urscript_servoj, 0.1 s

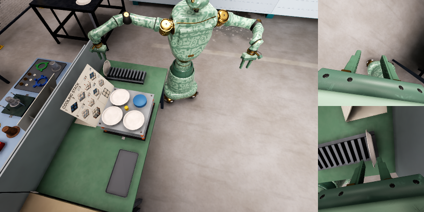R joints 70 118 -87 54 146 -91 -16, 87 -807 188, 9 -3 -100, -40 -92 -1, 31. L joints 64 73 -50 117 111 -101 67, 468 351 162, 24 -11 -96, -8 -99 9, 50. Torso joints 285. Base. Camera 1190 -544 1127, -48 10 -87, 23 97 -2
servoj([1.2215, 2.0645, -1.5112, 0.9508, 2.5495, -1.5896, -0.2793]) # right
rq_move(183) # right
servoj([1.1125, 1.2803, -0.8808, 2.0441, 1.9323, -1.7621, 1.1751]) # left
rq_move(138) # left
set_torso([0.285])
set_base([0.000, 0.000, 0.0000])

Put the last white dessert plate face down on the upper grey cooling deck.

servoj([1.2541, 2.0475, -1.5709, 0.9534, 2.5320, -1.5386, -0.3000]) # right
rq_move(208) # right
